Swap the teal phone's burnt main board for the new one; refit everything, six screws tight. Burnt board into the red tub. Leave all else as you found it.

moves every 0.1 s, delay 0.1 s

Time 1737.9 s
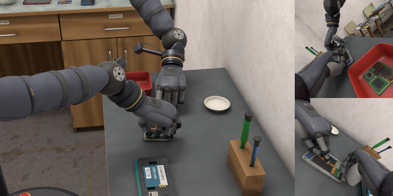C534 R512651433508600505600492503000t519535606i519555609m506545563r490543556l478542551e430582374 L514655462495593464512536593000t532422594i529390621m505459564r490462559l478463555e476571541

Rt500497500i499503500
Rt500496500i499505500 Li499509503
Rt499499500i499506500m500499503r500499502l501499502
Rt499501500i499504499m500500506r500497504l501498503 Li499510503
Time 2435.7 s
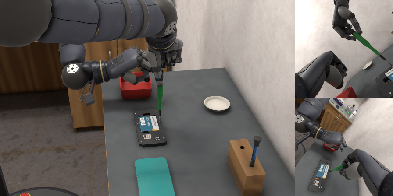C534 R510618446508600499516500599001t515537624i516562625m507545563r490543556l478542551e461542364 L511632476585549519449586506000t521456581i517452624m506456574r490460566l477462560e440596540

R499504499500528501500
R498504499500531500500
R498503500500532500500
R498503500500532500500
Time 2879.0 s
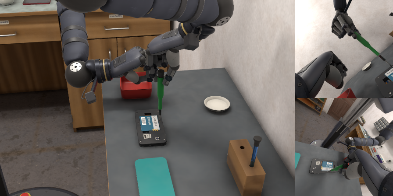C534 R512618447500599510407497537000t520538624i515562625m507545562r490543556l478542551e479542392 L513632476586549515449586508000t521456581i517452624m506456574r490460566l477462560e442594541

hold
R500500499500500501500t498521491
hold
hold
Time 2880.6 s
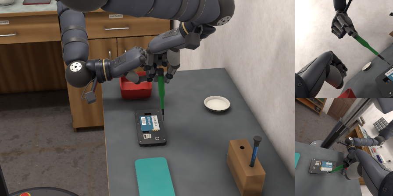C534 R512618448499599510407495537000t512538624i519562625m507545562r490543556l478542551e479543394 L513632476586549515449586508000t521456581i517452624m506456574r490460566l477462560e442594541

R500500498502500503500t506521492
hold
hold
hold
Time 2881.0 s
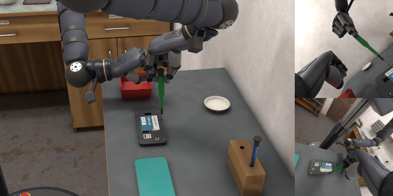C534 R512618447496599513408491537000t512538624i519562625m507545562r490543556l478542551e479544394 L513632476586549515449586508000t521456581i517452624m506456574r490460566l477462560e442594541

hold
hold
Rt507521492
hold
hold
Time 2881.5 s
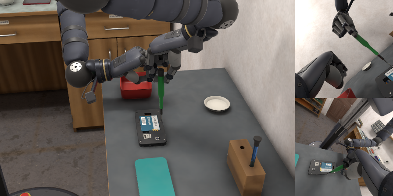C534 R512618447496599513408492537000t513538624i519562625m507545562r490543556l478542551e479544394 L513632476586549515449586508000t521456581i517452624m506456574r490460566l477462560e442594541

hold
hold
hold
Rt507522491
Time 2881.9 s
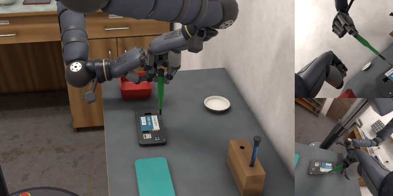C534 R512618447496599513408492537000t514538624i519562625m507545562r490543556l478542551e479544394 L513632476586549515449586508000t521456581i517452624m506456574r490460566l477462560e442594541

hold
hold
hold
hold
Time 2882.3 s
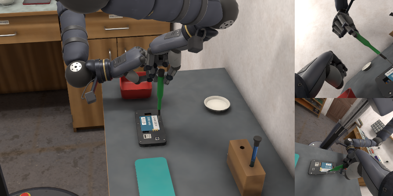C534 R512618447496599513408492537001t517538624i519562625m507545562r490543556l478542551e479544394 L513632476586549515449586508000t521456581i517452624m506456574r490460566l477462560e442594541

hold
hold
hold
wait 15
R500499500501500497500
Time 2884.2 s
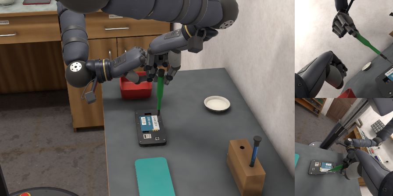C534 R512618447496599513408492537001t517538624i519562625m507545562r490543556l478542551e479544394 L513632476586549515449586508000t521456581i517452624m506456574r490460566l477462560e442594541

R499499501502500495500
R499499500502501496500
R499500500
hold
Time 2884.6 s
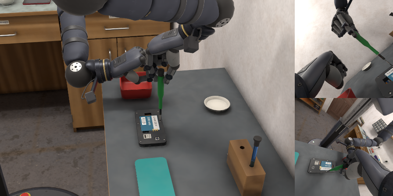C534 R512617447501599515408496538001t517538624i519562625m507545562r490543556l478542551e478543391 L513632476586549515449586508000t521456581i517452624m506456574r490460566l477462560e442594541

hold
Rt503522491
hold
hold
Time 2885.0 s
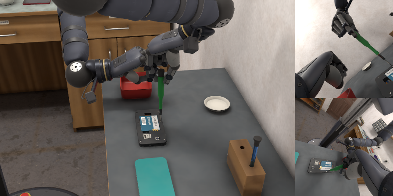C534 R512618447501599515408495538001t517538624i519562625m507545562r490543556l478542551e478543391 L513632476586549515449586508000t521456581i517452624m506456574r490460566l477462560e442594541

R500500500
R500501501
hold
hold
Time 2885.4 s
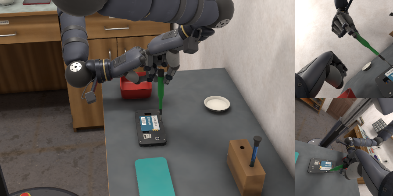C534 R512618448501599515408495538001t516538624i519562625m507545562r490543556l478542551e478543391 L513632476586549515449586508000t521456581i517452624m506456574r490460566l477462560e442594541

hold
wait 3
R500499499
hold
hold
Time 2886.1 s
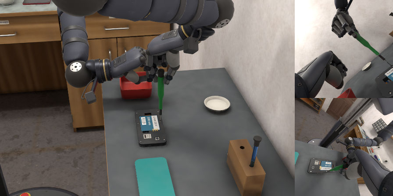C534 R512618447501599515408495538001t516538624i519562625m507545562r490543556l478542551e478543391 L513632476586549515449586508000t521456581i517452624m506456574r490460566l477462560e442594541

R499500500
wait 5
R500501501
R500502501
R500502500
hold
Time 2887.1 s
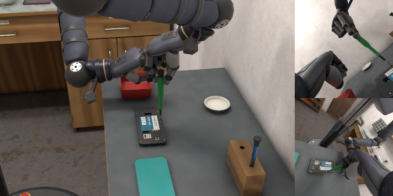C534 R512618447501599515408495538001t516538624i518562625m507545562r490543556l478542551e478544391 L513632476586549515449586508000t521456581i517452624m506456574r490460566l477462560e442594541

hold
R500500500
R500498500
hold
hold
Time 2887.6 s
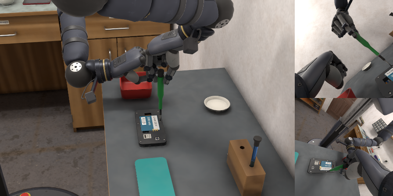C534 R512618447501599515408495538001t516538624i518562625m507545562r490543556l478542551e478544391 L513632476586549515449586508000t521456581i517452624m506456574r490460566l477462560e442594541

hold
hold
hold
R500500499
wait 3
R499501501
R499503501
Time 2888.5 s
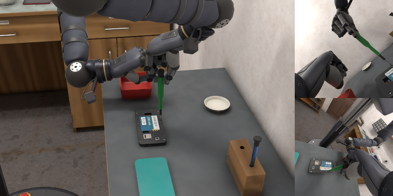C534 R512618447501599515408495538001t516538624i518562625m507545562r490543556l478542551e478544391 L513632476586549515449586508000t521456581i517452624m506456574r490460566l477462560e442594541

hold
hold
R500500499
R500498499
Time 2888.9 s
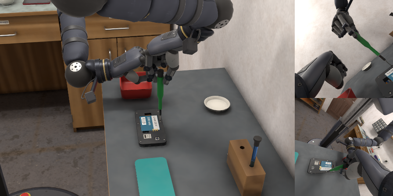C534 R512618447501599515408495538001t516538624i518562625m507545562r490543556l478542551e478544391 L512632476586549515449586508000t521456581i517452624m506456574r490460566l477462560e442594541

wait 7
R500500500
hold
hold
R500502500
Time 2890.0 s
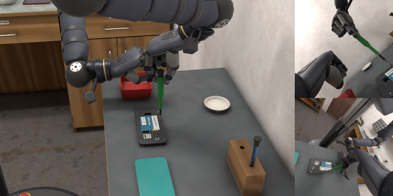C534 R512618447501599515408495538001t516538624i518562625m507545562r490543556l478542551e478544390 L513632476586549515449586508000t521456581i517452624m506456574r490460566l477462560e442594541

R500503500
hold
hold
R501503499
R502504499
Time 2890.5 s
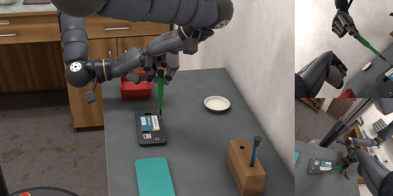C534 R512618447501599515408495538001t516538624i518562625m507545562r490543556l478542551e478544391 L512632476586549515449586508000t521456581i517452624m506456574r490460566l477462560e442594541

R502505498
R502506498i501480492
R501506498500505500500
R500506498499511500500e496500489
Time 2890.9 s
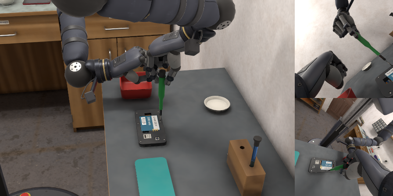C534 R513618447501599515408495538001t516538624i518562625m507545562r490543556l478542551e478544392 L512632476586549515449586508000t521456581i517452624m506456574r490460566l477462560e442594541

R499505497499514500500e495499485
R499505497500514500500
R500505498500509500500
hold
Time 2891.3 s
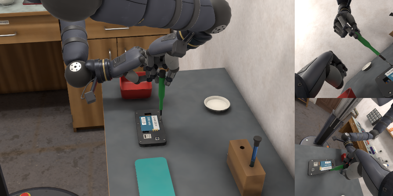C534 R512618446504599514417495555000t514538624i518562625m507545562r490543556l478542551e476544386 L512632476586549515449586508000t521456581i517452624m506456574r490460566l477462560e442594542

Rt507522491
hold
R499505499500501500500
R499505498500506500500
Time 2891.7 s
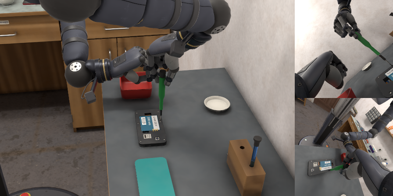C534 R513618447504599514417495556000t515538624i518562625m507545562r490543556l478542551e476544385 L512632476586549515449586508000t521456581i517452624m506456574r490460566l477462560e442594542

R498505497500511500500
R498506497500514500500
R498505498500514500500
R499505499500509500500
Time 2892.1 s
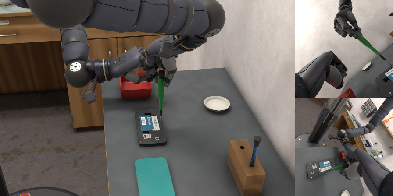C534 R512618446506599514427495568000t515538624i518562625m507545562r490543556l478542551e473544381 L512632476586549515449586508000t521456581i517452624m506456574r490460566l477462560e442594542

hold
hold
R501504500
R500502501
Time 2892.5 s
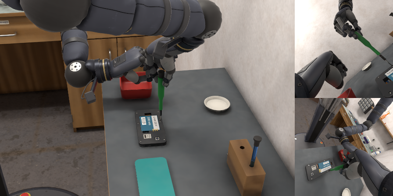C534 R512618446507599514431495572000t515538624i518562625m507545562r490543556l478542551e472544379 L512632476586549515449586508000t521456581i517452624m506456574r490460566l477462560e442594542

R500501501
R500500502
R500498502
R500496501
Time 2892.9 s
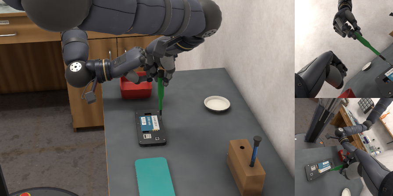C534 R512618447507599513431495572001t517537624i518562625m507545562r490543556l478542551e472544379 L513632476586549515449586508000t521456581i517452624m506456574r490460566l477462560e442594542

hold
hold
R500500500500500501500
hold
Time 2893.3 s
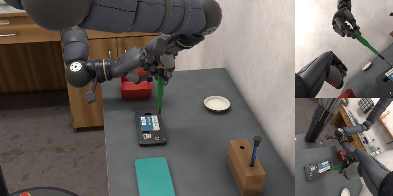C534 R512617447507599513431495572001t518537624i518562625m507545562r490543556l478542551e472544379 L513632476586549515449586508000t521456581i517452624m506456574r490460566l477462560e442594542

hold
R500501500t502523490
hold
hold
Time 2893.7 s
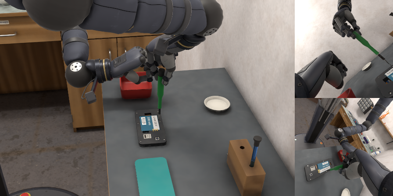C534 R512617447506599513431495572001t518538624i518562625m507545562r490543556l478542551e472544379 L513632476586549515449586508000t521456581i517452624m506456574r490460566l477462560e442594542

hold
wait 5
Rt501522491i501480492
hold
hold
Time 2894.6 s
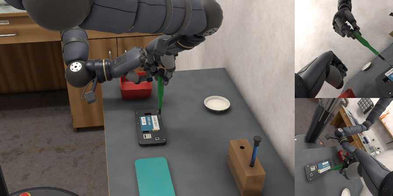C534 R512617447506599513431495572001t517538624i517562625m507545562r490543556l478542551e472544379 L513632476586549515449586508000t521456581i517452624m506456574r490460566l477462560e442594542

hold
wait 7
Rt501522491
hold
hold
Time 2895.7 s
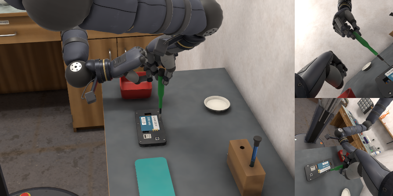C534 R512617447506599513431495572001t517538624i516562625m507545562r490543556l478542551e472544379 L513632476586549515449586508000t521456581i517452624m506456574r490460566l477462560e442594542

hold
hold
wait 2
Rt501522491
hold
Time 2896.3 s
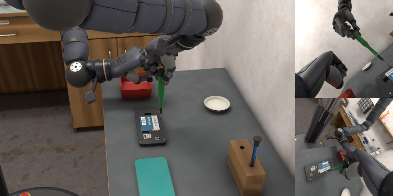C534 R512617447506599513431495572000t516538624i516562625m507545562r490543556l478542551e472544379 L513632476586549515449586508000t521456581i517452624m506456574r490460566l477462560e442594542

hold
hold
hold
hold
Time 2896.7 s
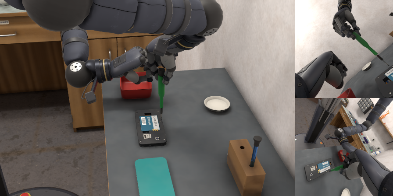C534 R512617447506599513431495572000t515538624i516562625m507545562r490543556l478542551e472544379 L513632476586549515449586508000t521456581i517452624m506456574r490460566l477462560e442594542

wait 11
Rt501522491i503479492
hold
hold
hold
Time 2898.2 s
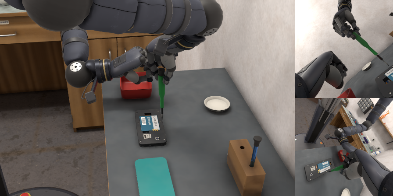C534 R512617447506599513431495572000t513538624i516562625m507545562r490543556l478542551e472544379 L513632476586549515449586508000t521456581i517452624m506456574r490460566l477462560e442594542

hold
hold
hold
hold
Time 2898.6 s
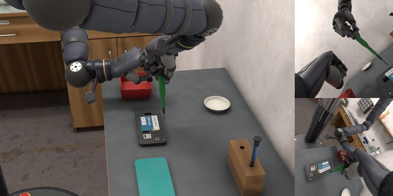C534 R512617447506599513431495572000t512539624i517562625m507545562r490543556l478542551e472544379 L513632476586549515449586508000t521456581i517452624m506456574r490460566l477462560e442594542

Rt505521491
hold
hold
hold
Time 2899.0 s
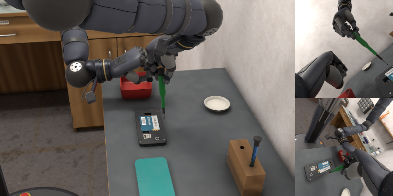C534 R512617447506599513431495572000t512538624i517562625m507545562r490543556l478542551e472544379 L513632476586549515449586508000t521456581i517452624m506456574r490460566l477462560e442594542

hold
Rt506521491
hold
hold
hold
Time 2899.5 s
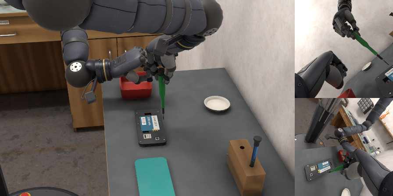C534 R512617447506599513431495572000t513538624i517562625m507545562r490543556l478542551e472544379 L513632476586549515449586508000t521456581i517452624m506456574r490460566l477462560e442594542

hold
hold
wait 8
Rt506522491
hold
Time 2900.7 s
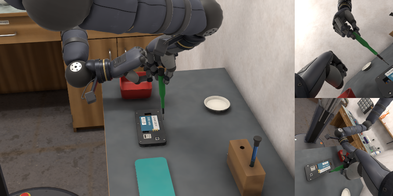C534 R512617447506599513431495572000t513538624i517562625m507545562r490543556l478542551e472544379 L513632476586549515449586508000t521456581i517452624m506456574r490460566l477462560e442594542

hold
hold
hold
hold
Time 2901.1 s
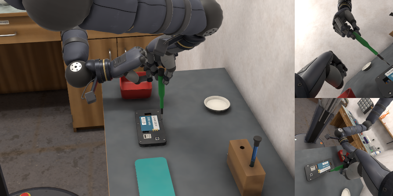C534 R512617447506599513431495572000t515538624i517562625m507545562r490543556l478542551e472544379 L513632476586549515449586508000t521456581i517452624m506456574r490460566l477462560e442594542

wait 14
Rt503522491
hold
hold
R500495502499486500500e510493514 L499500511
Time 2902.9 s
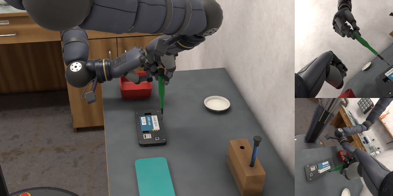C534 R512617447506599513431495572000t515538624i517562625m507545562r490543556l478542551e472544379 L513632476586549515449586508000t521456581i517452624m506456574r490460566l477462560e442594542

R500491505499471500500e518491530 L498500521
R500492515499465500500e521494542 L497500527
R498497524499464501500e519498550 L497500526
R497500525499464501500 L498500516
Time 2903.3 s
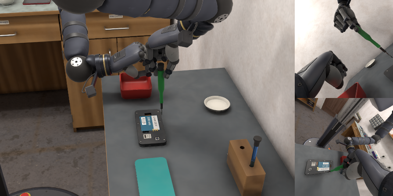C534 R512615451501599514408495539000t515538624i517562625m507545562r490543556l478542551e478542389 L512632484586549515449586508000t521456581i517452624m506456574r490460566l477462560e442593548

R497501522499465501500
R498504513499465501500 L500500499
R499506505499467500500
R500505501499480500500
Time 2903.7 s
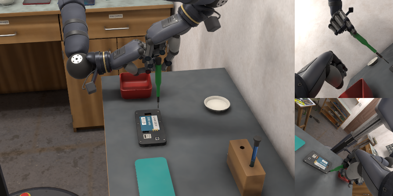C534 R511616458493599511401494488000t515538624i517562625m507545562r490543556l478542551e483542411 L512632487586549515449586508000t521456581i517452624m506456574r490460566l477462560e441593552

R500502501500493500500
R500500500500499500500
hold
hold
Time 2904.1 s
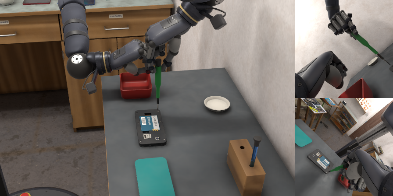C534 R511617459491599510403494476000t515538624i517562625m507545562r490543556l478542551e484543417 L512632487586549515449586508000t521456581i517452624m506456574r490460566l477462560e441593552

hold
R500501500
R500502499
R500502498
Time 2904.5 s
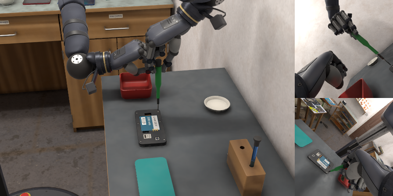C534 R511617458491599510403494476000t515538624i517562625m507545562r490543556l478542551e484543417 L512632487586549515449586508000t521456581i517452624m506456574r490460566l477462560e441593552

R500502499
hold
hold
hold
hold
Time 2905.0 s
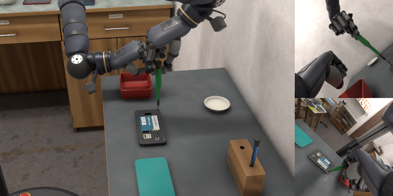C534 R511618458491599510403494476000t515538624i517562625m507545562r490543556l478542551e483543417 L512632487586549515449586508000t521456581i517452624m506456574r490460566l477462560e441593552

hold
hold
R500500501
hold
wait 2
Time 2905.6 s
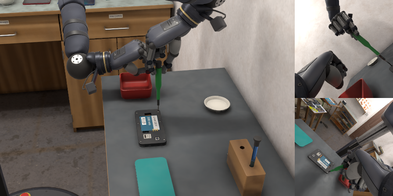C534 R511618458491599510403494476000t515538624i517562625m507545562r490543556l478542551e483543417 L512632487586549515449586508000t521456581i517452624m506456574r490460566l477462560e441593552

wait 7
R500501500
hold
R500501500
hold
hold
